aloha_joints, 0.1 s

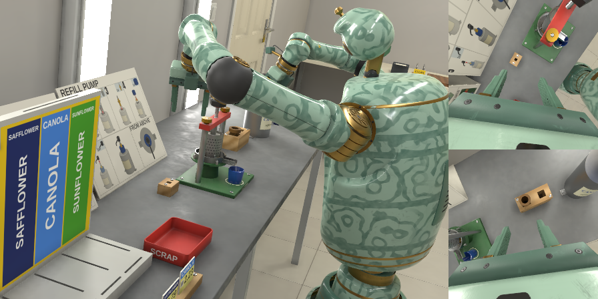R joints 124 65 -93 124 -129 103 29, 515 -288 213, 42 -2 -91, -5 -100 0, 56. L joints 135 52 -103 104 -96 99 -43, 518 217 255, 11 -23 -97, -90 -44 0, 66. Torso joints 210. Base. Camera -173 1468 639, 40 -86 -32, -88 -46 15
[2.360, 0.908, -1.795, 1.818, -1.675, 1.731, -0.755, 0.60, 2.161, 1.139, -1.630, 2.158, -2.258, 1.800, 0.508, 0.51, 0.210, 0.000, 0.000, 0.000]

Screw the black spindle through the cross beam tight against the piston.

[2.376, 1.019, -1.830, 1.930, -1.764, 1.656, -0.367, 0.60, 2.159, 1.138, -1.631, 2.157, -2.260, 1.799, 0.509, 0.51, 0.210, 0.000, 0.000, 0.000]
